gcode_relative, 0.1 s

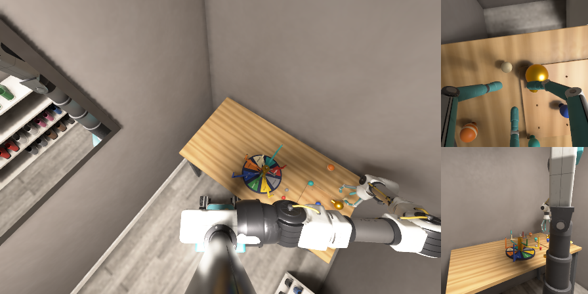R 170 -765 859, 0 0 -100, -29 96 0, 51, tips 0 -32 199, 28 16 200, -28 16 199. Base. Camera 28 -15 2026, 36 1 -93, 1 -100 -1

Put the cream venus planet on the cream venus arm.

G91 G1 X-3.8 Y-12.9 Z-4.6 A0.0 B0.0 C0.0 S43.8
M100 (thumb) 0.0 2.1 0.0
M100 (index) -1.9 -1.4 0.0
M100 (middle) 1.8 -1.3 0.0
